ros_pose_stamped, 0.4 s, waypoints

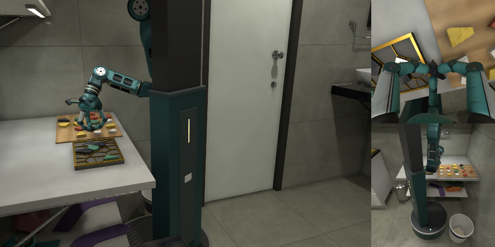R 205 200 59, 2 2 -100, 18 -98 -1, 21, tips 0 -18 137, 17 10 136, -16 9 136. Base. Camera -887 925 470, 59 -75 -29, -78 -62 1
pose: {position: {x: 0.2046, y: 0.2000, z: 0.0593}, orientation: {x: -0.996, y: -0.089, z: -0.010, w: 0.008}}
gripper: {position: 0.0209}
thumb: {thumb_x: 0.0000, thumb_y: -0.0182, thumb_z: 0.1365}
index: {index_x: 0.0166, index_y: 0.0096, index_z: 0.1362}
middle: {middle_x: -0.0163, middle_y: 0.0094, middle_z: 0.1364}
base: {forward: 0.0000, left: 0.0000, turn_left: 0.000}

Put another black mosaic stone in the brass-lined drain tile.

pose: {position: {x: 0.1474, y: 0.1809, z: 0.0495}, orientation: {x: -0.998, y: 0.064, z: 0.001, w: 0.002}}
gripper: {position: 0.0061}
thumb: {thumb_x: 0.0000, thumb_y: -0.0158, thumb_z: 0.1351}
index: {index_x: 0.0091, index_y: 0.0061, index_z: 0.1317}
middle: {middle_x: -0.0078, middle_y: 0.0059, middle_z: 0.1309}
base: {forward: 0.0001, left: 0.0000, turn_left: 0.000}
